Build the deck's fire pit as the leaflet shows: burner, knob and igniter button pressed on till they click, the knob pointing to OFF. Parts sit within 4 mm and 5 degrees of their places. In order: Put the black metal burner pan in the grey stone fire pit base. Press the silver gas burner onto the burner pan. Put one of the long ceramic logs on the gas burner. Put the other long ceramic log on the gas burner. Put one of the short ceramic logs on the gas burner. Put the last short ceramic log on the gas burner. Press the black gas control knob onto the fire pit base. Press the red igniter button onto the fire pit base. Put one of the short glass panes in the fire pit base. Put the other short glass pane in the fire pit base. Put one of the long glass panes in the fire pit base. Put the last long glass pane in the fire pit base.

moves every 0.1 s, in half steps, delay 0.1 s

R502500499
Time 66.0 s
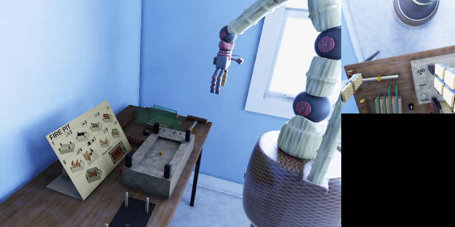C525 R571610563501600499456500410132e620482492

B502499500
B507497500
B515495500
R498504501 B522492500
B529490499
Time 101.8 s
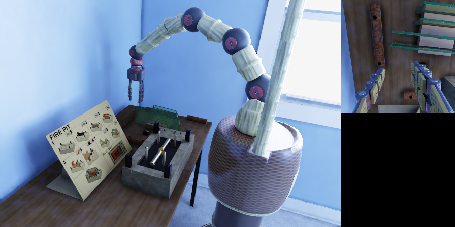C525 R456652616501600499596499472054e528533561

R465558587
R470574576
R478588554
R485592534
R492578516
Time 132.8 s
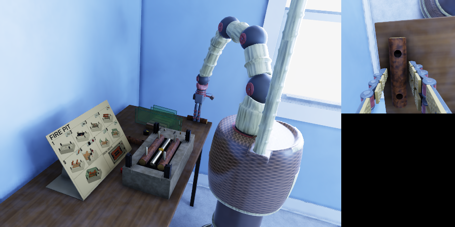C525 R561692645500600500466500406042e578535589

R500500497500500500460
R500500497500500500465
hold
hold
hold
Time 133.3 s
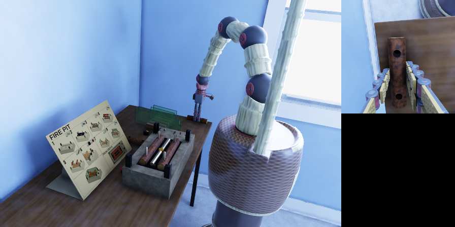C525 R561692645500600500466500406031e578535589

hold
hold
R502476496
R500450493
R493420480
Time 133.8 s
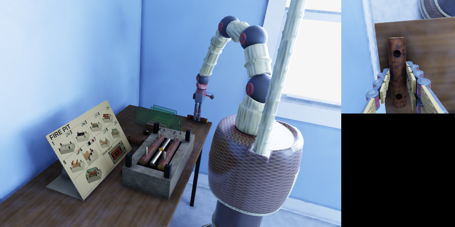C525 R560687645500600500466500406031e578532587

R487408462500500500500
R476408445
R469418426
R461438409
R456450403497498500500
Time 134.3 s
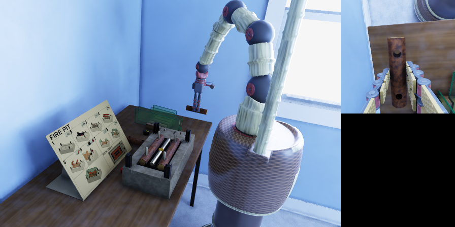C525 R553665628500600501466501406031e577513571

R454464397
R454470397
R455476394
R454478392498498501500
R454478392
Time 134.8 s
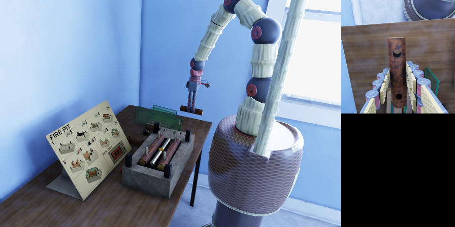C525 R542658604501600501467501406031e573502553

R454476392
R454476392
R454478392497498500500
R454478392
R452478393
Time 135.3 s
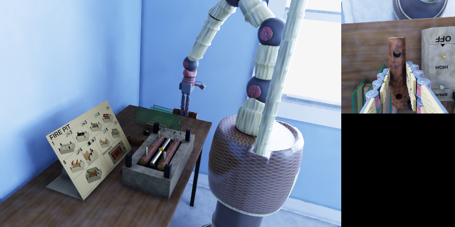C525 R529651575501600501468502405031e571495536

R452476393
R454476392497498502500
R455476394
R453476395
R453476395
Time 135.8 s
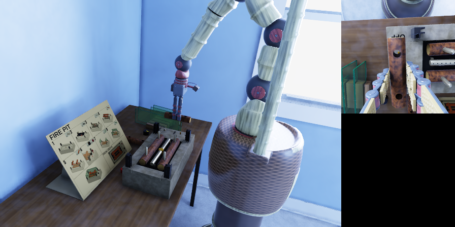C525 R519645551501600501469501405031e571490521

R453480395496498501500
R456492398
R460508410
R475528441
R489538473
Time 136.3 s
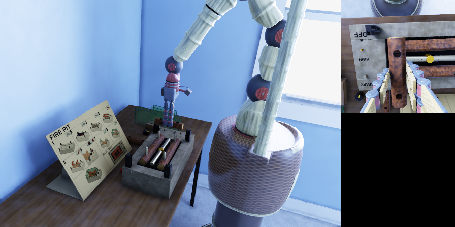C525 R508644528501600501470501405031e567490512

R498530494
hold
R503502500
hold
hold
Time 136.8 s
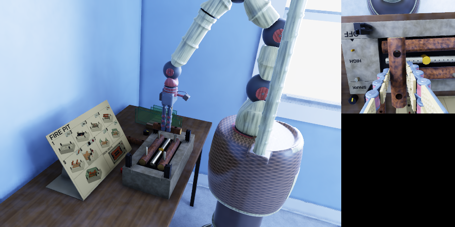C525 R508648527501600500470500405031e564492513

hold
R502502503
hold
hold
hold
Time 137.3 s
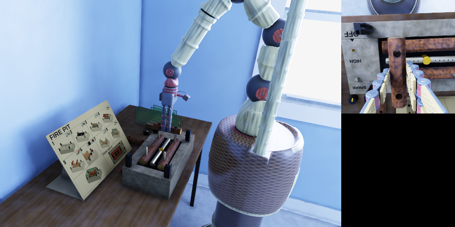C525 R508648527501600500470500405031e564492513

R504504502
R506508501
R506514501
R506518501
R503522500
R501524502
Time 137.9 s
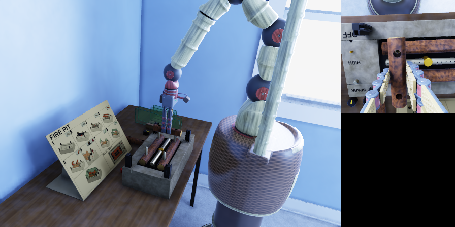C525 R509652527501600499470500405031e561494514

R501528502
R503532500
R503530500
R503526500
R503520500
